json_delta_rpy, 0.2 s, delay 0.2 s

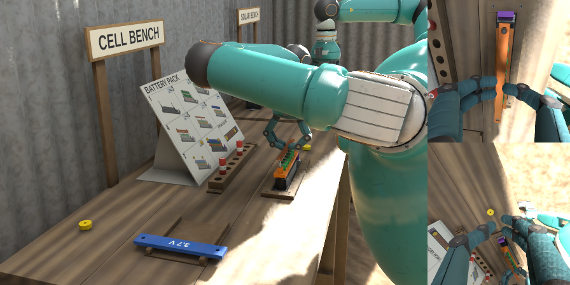R 379 -343 1043, 0 0 -100, -99 11 0, 8, tips 0 -13 146, 12 12 147, -12 12 147. L 364 -67 939, 9 2 -100, -96 -27 -9, 7, tips 0 14 130, 12 -10 130, -12 -10 131. Base. Camera -141 905 1322, 58 -76 -31, -80 -59 -4

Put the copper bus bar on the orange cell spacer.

{"left": {"position": {"x": -0.1, "y": -0.3, "z": -7.9}, "grip": 0.00, "index": {"index_x": 0.0, "index_y": -0.5, "index_z": 0.9}}}
